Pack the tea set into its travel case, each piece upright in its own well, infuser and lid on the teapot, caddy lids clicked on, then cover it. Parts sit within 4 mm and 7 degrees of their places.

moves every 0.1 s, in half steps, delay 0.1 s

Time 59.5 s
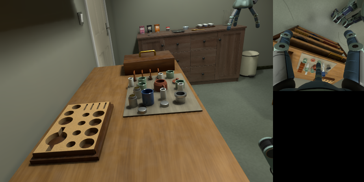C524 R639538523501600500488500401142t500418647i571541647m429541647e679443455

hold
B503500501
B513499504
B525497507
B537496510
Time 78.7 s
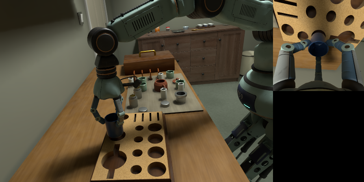C524 R472579384496600499461497408049t500467646i528516646m472516646e553500418

R506506500501500498500
R506512500
R503518500
R500520500
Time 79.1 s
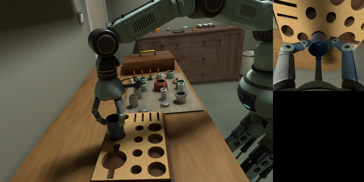C524 R473581384497600499461498408049t500467646i528516646m472516646e553501418

R500520500
R500518500
R500514500
R500508500
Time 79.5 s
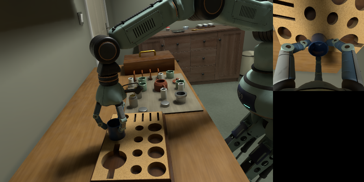C524 R473585384497600499461498408049t500467646i528516646m472516646e552503417

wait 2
Rt500506499i492495498m508496498
Rt500501500i499500500m501500500
Rt500498500i502501500m498501500
Rt500496500i503502500m497502500
Rt500496500i503502500m497502500
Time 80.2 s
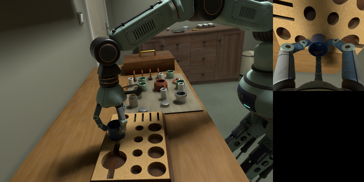C524 R473586384497600499461498408054t500464647i530518646m470517646e552502417

hold
Ri502501500m497501500
Rt500499500m498501500
R500494500t500497500i503501500m497502500
R500480500
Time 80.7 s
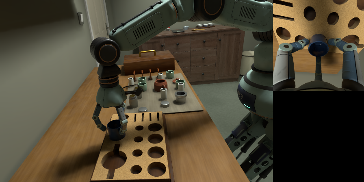C524 R473586384497600499461498408062t500461647i533519646m467519647e552502418

R504462508i502501500m498501500
R510448522
R521450544
R533466567501500498500
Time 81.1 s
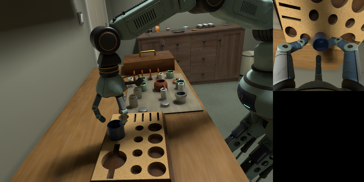C524 R476576389497600499461498408065t500459647i535520646m465520647e555492421

R540488583t500502500i497498500m503498500
R542508587t500507499i491495498m509495498
R542524587t500502500i498499500m502499500
R540534583501498496500t500507499i493496499m507496499
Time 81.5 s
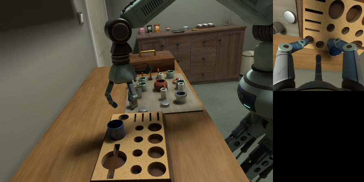C524 R485577407497600499461498408054t500464646i530517645m470517646e561478431

R540540580t500501500i499500500m501499500
R538544579t500506499i493496499m507496499
R535546571501500498500t500499501i502501501m498501501
R530546561m497502501
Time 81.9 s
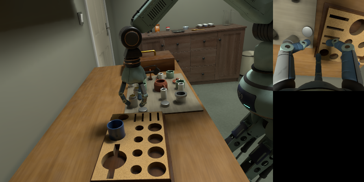C524 R493587424499600499462499408046t500467646i526515645m474515646e562474438

R521542546
R514532527
R507522514
hold
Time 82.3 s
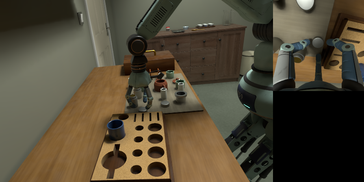C524 R497594431500600499462499408053t500465647i530517646m470517646e561475441

hold
hold
hold
R500510500
R498520499
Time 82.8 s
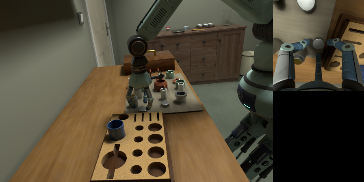C524 R497594431499600500462499408053t500465647i530517646m470517647e561475441

R498522499
R500518500t500506500i495497500m505497500
R500514500t500502500i498499500m502499500
R500510500t500505498i494497498m506496498
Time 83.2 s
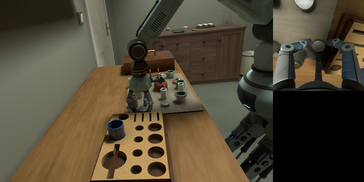C524 R496599431500600500462500408049t500468647i528516647m472516647e559478441

R500506500t500506500i496498500m504498500
Rt500504500
Rt500503501i498499501m502499501
Rt500504500i497498500m503498500
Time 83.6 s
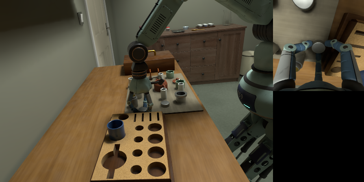C524 R496600431499600500462500408039t500473647i524514647m476514646e559478441

R500498500t500501500i499499500m501499500
R500486500t500504498i495497498m505497498
R499470502t500506498i492495497m508496497
R494448508500498500500t500506497i491495496m508495496
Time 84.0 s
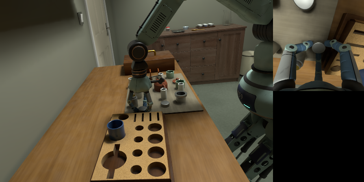C524 R496597431499600500462500408036t500474646i523513646m477513646e560476441

R489432517500496500500t500506498
R479426532500490503500
R467430546500484503500m507496498
R462450552500482503500
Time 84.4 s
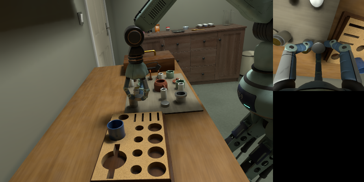C524 R492581437498600500469499405035t500474646i522513646m478513646e564471444

R465478549500484503500
R477504533499490502500
R487516518499496502500
R494512508
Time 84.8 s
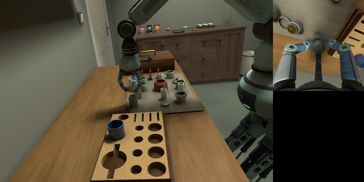C524 R486580445497600498477498403035t500474646i522513646m477513646e562473448

hold
hold
R503516500502500501500
R503528500i493495498
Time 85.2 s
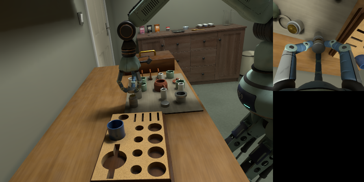C524 R486582445496600499477498403035t500474646i522513646m477513646e562474448

R502530501
R500524500499500502500
R500518500
R502514501
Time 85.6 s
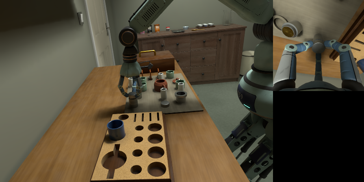C524 R486588445496600499477498403036t500474646i522513646m478513646e560476448

R500508500
R500504500
Rt500507497i492495496m509495496
Rt500508497i490494496m510494496
Rt500513495i485491492m516490492
R500506500t500525487i469482480m531482480
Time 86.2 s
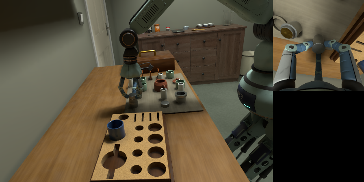C524 R486588446495600499477498403035t500475646i522513646m478513646e560476448

R500508500t500538475i457475461m543474460
R500512500t500540472i456474457m545473456
R500518500t500539473i456474458
R500522500i457474459m544473457
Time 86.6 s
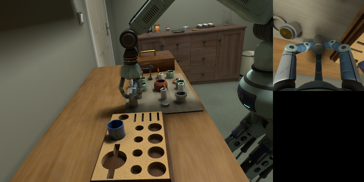C524 R486589446495600499477498403032t500477645i520512644m479513645e559477448

R500528500i457474460
R500532500i457474459m544473458
R501534498
R501536498
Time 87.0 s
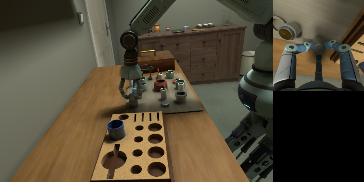C524 R487590446494600499477497403032t500477644i520513644m479514645e559477448

R500538500
hold
hold
R498520499t500536476i460475464m543473461
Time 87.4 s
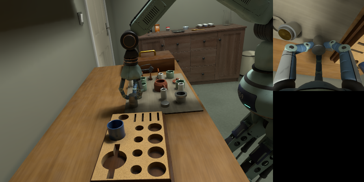C524 R487590446495600498477497403031t500477644i519512643m479514645e559477448

R498506499t500531481i464478471m539476469
R500490497t500526486i468481478m533479476
R501476498t500521490i474484484m527482483
R500466500t500516494i479488489m521486489
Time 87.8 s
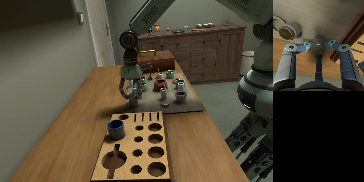C524 R486589445496600499477498403032t500477644i521512645m479514645e560476448

R500466500t500510497i486492494m514491494
R500478500i486493494m513491494
Rm514492494
hold
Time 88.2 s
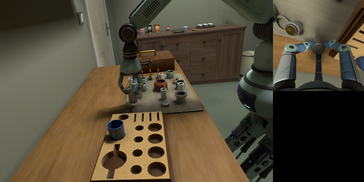C524 R487583445495600499477498403034t500475646i521512645m478513646e562473448

Rt500513495
R500498500
R498488496
R495476488500498500500
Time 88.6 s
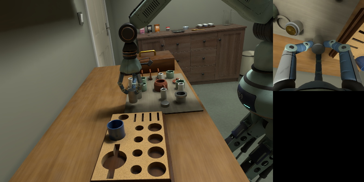C524 R487583445495600499477498403034t500475646i521512645m478513646e562473448

R490474465500494500500
R484476445502490501500
R478480424503486500500
R474486410502486501500
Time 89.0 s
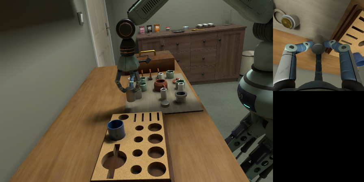C524 R484577437495600499482498402034t500475646i521512645m478513646e562474443

R472492406502484501500
R472494406502484501500
R472500406500484500500
R474506413500484500500
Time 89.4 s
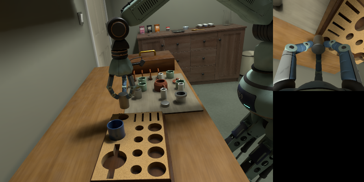C524 R477575416495600500494500400034t500475646i521512645m478513646e558482433

R478510427500488503500
R483512442500490503500
R490514463
R492516478
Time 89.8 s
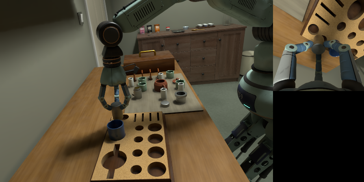C524 R473578401494600500503501400034t500475646i521512645m478513646e555490426

R496510492500498500500
R500504497
R500498500499500502500
hold
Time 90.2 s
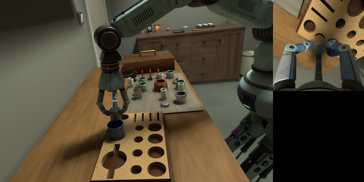C524 R472580399494600500504501400034t500475646i521512645m478513646e554491426

hold
hold
R503502500
R504506498498500499500
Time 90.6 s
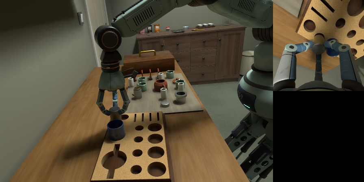C524 R472580399494600500503500400034t500475646i521512645m478513646e554491426

R503512500
R500520500
R500522500
R500520500
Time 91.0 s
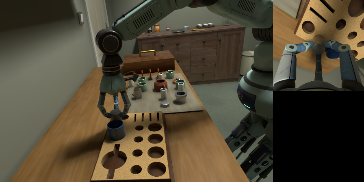C524 R473583399494600499503500400034t500475646i521512645m478513646e553492426

R500518500i486491493m514493494
R500514500
R500508500
hold
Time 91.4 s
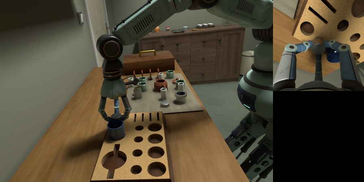C524 R473587399494600499503500400034t500475646i521512645m478514646e553494425

hold
Rt500510496i489494495m510494496
Rt500503499i496498499m504498499
Rt500499500i501500500m499501500
Rt500497500i503501500m498501500
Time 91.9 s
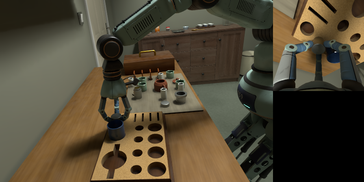C524 R473586399494600499503500400036t500474646i522512646m477514646e553494425

Rt500497500m498501500
Ri502501500
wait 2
R500498500t500497500i503502500m497501500
R502486501t500496500
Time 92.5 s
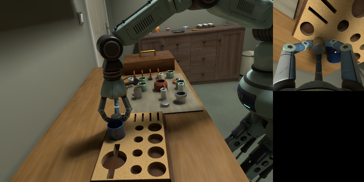C524 R473586399494600499503500400042t500471646i525514646m475515646e553494426

R503472503i503502501m497501500
R514456512500504500500i502502501
R528448523500510500500
R548454540498520499500m499500500
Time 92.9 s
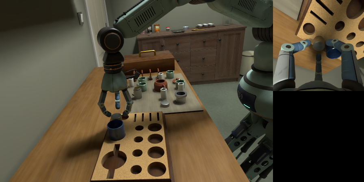C524 R476578402494600499500499400049t500467646i528516647m472516646e557486428

R564472554498528496500t500498500i502501500m497501500
R572492563498532496500i502501500
R574506564501534496500
R574516562501534496500
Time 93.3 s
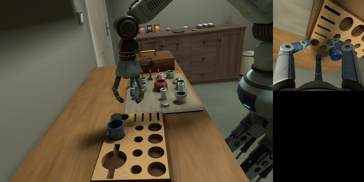C524 R491575415496600500477499403053t500466646i530517647m470517646e566470435

R572524560498532496500
R569530561498532496500
R571534562501532496500
R569538558501530496500
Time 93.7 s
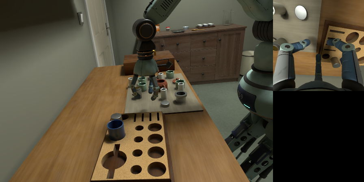C524 R507582428498600500454499411054t500465646i530517647m469518646e572463441

R566540555501530496500
R559542552500526497500
R546538541501520498500
R534534528501514498500
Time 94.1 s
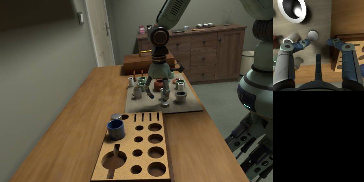C524 R520590439499600500437499422054t500465646i530517647m469518646e574461445

R520526517
R508514506501502498500
R502504501
R500500500500500500500
